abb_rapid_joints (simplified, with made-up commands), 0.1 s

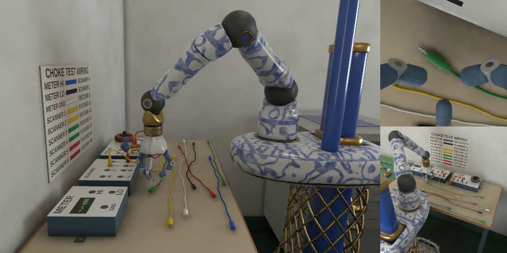R joints -51 54 -46 106 52 45 75, 497 122 843, 0 -3 -100, -15 -99 3, 38, tips 0 -27 133, 23 14 132, -23 14 132. Torso joints 568. Base. Camera 413 1010 1210, -3 -98 -21, -100 3 3
MoveAbsJ [-50.6,53.9,-45.7,105.6,52.3,45.0,75.0], v10, fine, tool0;
g_MoveTo 37.8;
Set_thumb [0.0,-26.8,132.5];
Set_index [23.4,13.6,132.4];
Set_middle [-23.1,13.6,132.3];
Set_torso [568.3];
Set_base [0.0,0.0,0.0];

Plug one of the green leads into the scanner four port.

MoveAbsJ [-50.6,55.0,-45.7,105.0,53.3,45.1,77.8], v50, fine, tool0;
g_MoveTo 37.3;
Set_thumb [0.0,-26.7,132.5];
Set_index [23.5,13.0,132.4];
Set_middle [-22.8,13.5,132.3];
Set_base [0.1,-0.1,0.0];
